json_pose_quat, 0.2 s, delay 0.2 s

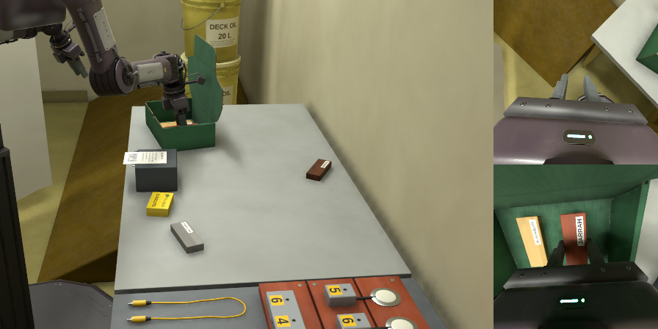R 494 -130 41, 15 -8 -99, -45 -89 1, 41. L 404 279 150, 47 0 -88, 0 -100 0, 30. Base. Camera -729 -1484 776, 68 60 -43, 67 -74 3
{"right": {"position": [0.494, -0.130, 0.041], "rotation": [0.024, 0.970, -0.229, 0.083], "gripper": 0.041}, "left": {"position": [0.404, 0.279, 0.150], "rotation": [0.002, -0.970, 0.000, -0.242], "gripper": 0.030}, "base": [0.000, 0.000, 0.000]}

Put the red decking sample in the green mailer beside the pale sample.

{"right": {"position": [0.493, -0.132, 0.019], "rotation": [0.022, 0.969, -0.229, 0.085], "gripper": 0.061}, "left": {"position": [0.403, 0.279, 0.150]}}
